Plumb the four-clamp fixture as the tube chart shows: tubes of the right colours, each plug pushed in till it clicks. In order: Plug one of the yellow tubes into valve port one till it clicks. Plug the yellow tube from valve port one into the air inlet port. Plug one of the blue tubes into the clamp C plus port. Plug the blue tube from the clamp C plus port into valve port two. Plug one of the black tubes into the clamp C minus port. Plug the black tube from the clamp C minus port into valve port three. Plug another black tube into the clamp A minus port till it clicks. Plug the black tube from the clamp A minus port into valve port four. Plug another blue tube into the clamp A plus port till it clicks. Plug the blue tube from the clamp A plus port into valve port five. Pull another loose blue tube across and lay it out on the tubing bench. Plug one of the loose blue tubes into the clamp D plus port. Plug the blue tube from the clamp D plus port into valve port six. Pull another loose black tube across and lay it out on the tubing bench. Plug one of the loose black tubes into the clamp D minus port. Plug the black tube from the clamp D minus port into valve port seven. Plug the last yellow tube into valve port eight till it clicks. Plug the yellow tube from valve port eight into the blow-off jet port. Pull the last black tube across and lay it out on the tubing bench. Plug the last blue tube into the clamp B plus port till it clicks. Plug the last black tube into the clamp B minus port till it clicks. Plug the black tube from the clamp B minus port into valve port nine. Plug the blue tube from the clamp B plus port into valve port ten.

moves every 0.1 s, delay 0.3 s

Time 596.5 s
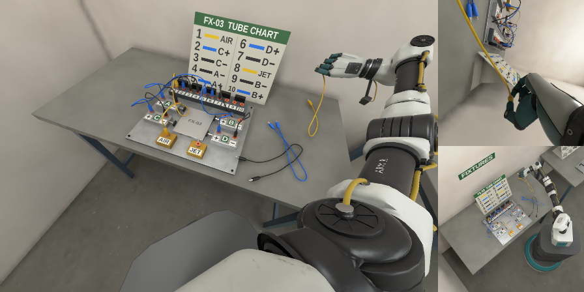C557 R610571399473541587404488476002t518534606i518558608m506546562r490543555l478542551e605553297 E473548

hold
hold
hold
B502503499
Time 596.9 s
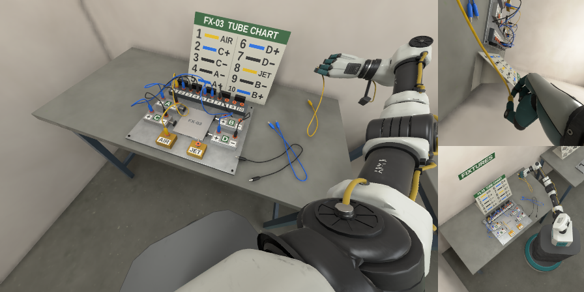C557 R610572399473541587404488476002t518534606i518558608m506546562r490543555l478542551e605554297 E473548

B504507496
B508513493
B511519491
B515524489
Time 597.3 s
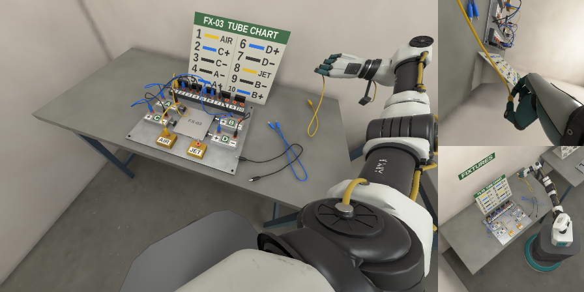C557 R609572399473541587404487476002t518534606i518558608m506546562r490543555l478542551e604554297 E473548

B518528487
B521533484
B523538481
B526542479
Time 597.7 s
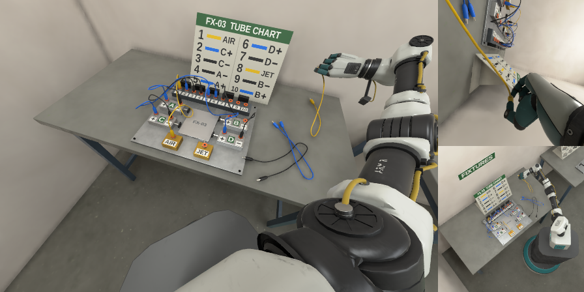C557 R609571399473541587404488476002t518534606i518558608m506546562r490543555l478542551e605554297 E473548

B529545478
B531549476
B533552475
B535556473
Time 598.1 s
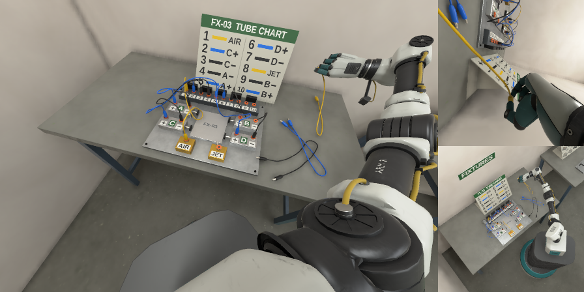C557 R609572399473541587404488476002t518534606i518558608m506546562r490543555l478542551e607554298 E473548

B536557472
B538559471
B538560471
B539561470
